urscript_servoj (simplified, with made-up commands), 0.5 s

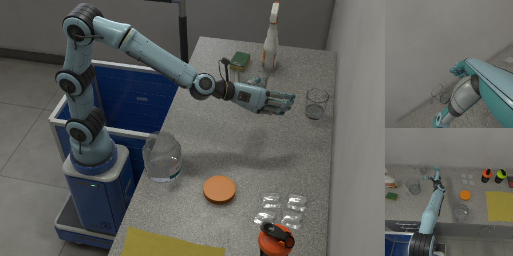R joints -85 2 8 108 117 24 -51, 181 721 1089, -76 53 -37, 55 83 5, 114, tips 18 -18 144, 25 130 145, 5 130 146, -15 130 142, -33 128 119. Camera 1440 775 2123, -69 -19 -70, -24 97 -3
servoj([-1.4811, 0.0408, 0.1347, 1.8807, 2.0340, 0.4125, -0.8829])
rq_move(0)
set_thumb([0.018, -0.018, 0.144])
set_index([0.025, 0.130, 0.145])
set_middle([0.005, 0.130, 0.146])
set_ring([-0.015, 0.130, 0.142])
set_little([-0.033, 0.128, 0.119])

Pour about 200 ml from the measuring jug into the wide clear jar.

servoj([-1.3879, -0.0467, 0.1750, 2.0297, 1.9032, 0.8160, -0.7926])
set_thumb([0.018, -0.019, 0.145])
